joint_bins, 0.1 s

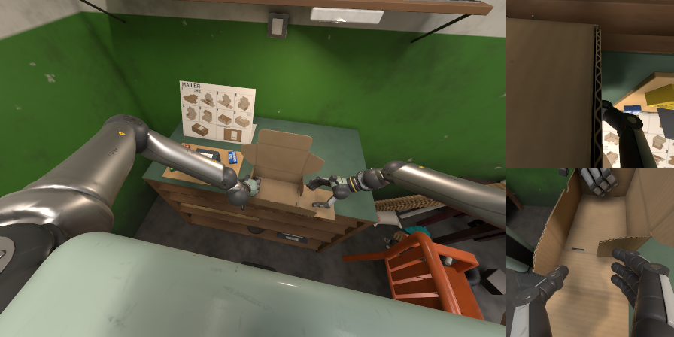R joints 72 50 -108 80 -36 39 115, 507 -184 857, -11 74 -66, 98 18 3, 65, tips 0 -42 145, 23 41 147, 0 41 147, -23 41 147. L joints 75 30 -124 109 -27 -63 52, 529 108 834, 67 -3 -74, 5 100 0, 3, tips 0 8 143, 23 -13 145, 0 -13 146, -23 -12 146. Torso joints 814. Base. Head 11 54. Camera 125 13 1531, 57 12 -81, 20 -98 0

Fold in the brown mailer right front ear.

122 141 133 141 141 122 120 138 128 126 128 128 128 128 128 130 128 128 130 128 128 128 128 128 127 127 128 0 128 128 128 128 128 128 128 128 128 128 128 128 128 128 128 128 128 128
